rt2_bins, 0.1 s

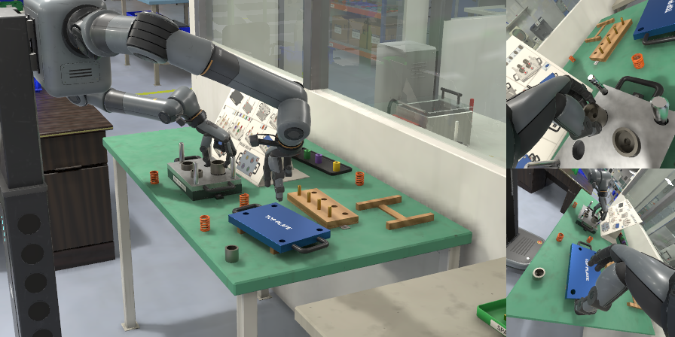R 415 -501 193, -1 0 -100, 26 97 0, 75, tips 17 1 124, 28 92 125, 6 92 124, -13 40 66. L 482 39 82, 1 0 -100, -89 45 -1, 37, tips 16 -19 124, 26 -72 125, 6 -74 125, -14 -43 56. Base. Camera -330 -2001 828, 39 86 -33, 91 -42 -1

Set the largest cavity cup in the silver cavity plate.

0 128 128 128 128 128 128 56 128 128 128 128 128 128 128 128 128 128 128 128 128 128 127 128 128 128 196 128 128 128 128 128 128 128 128 128 128 128 128 128 128 128
